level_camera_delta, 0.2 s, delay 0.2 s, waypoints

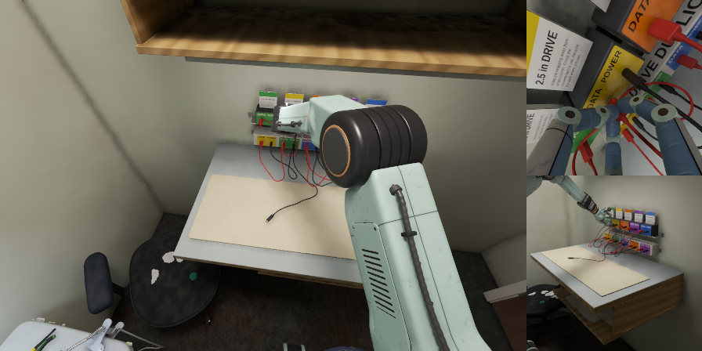R 88 525 710, 11 62 78, -11 78 -61, 4, tips 0 -2 140, 12 5 145, -13 6 144. Base. Head 8 50. Camera 1555, 0 76 65, 100 0 0

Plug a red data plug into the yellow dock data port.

R502500506503500497504t500501500i469493480m530492480 B500500500
